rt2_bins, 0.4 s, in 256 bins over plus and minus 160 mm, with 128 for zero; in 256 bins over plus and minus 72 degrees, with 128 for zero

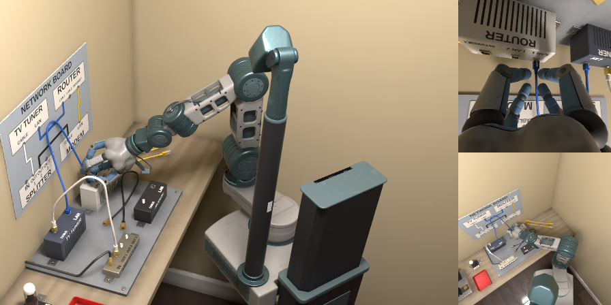R 438 415 149, 46 64 -62, -36 77 52, 26, tips 0 -22 158, 22 0 157, 0 23 157, -22 0 157. Base. Camera -910 912 1312, 64 -47 -61, -55 -83 7

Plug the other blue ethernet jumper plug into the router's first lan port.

0 127 128 123 125 131 125 212 128 128 128 128 128 128 128 128 128 128 128 128 128 128 128
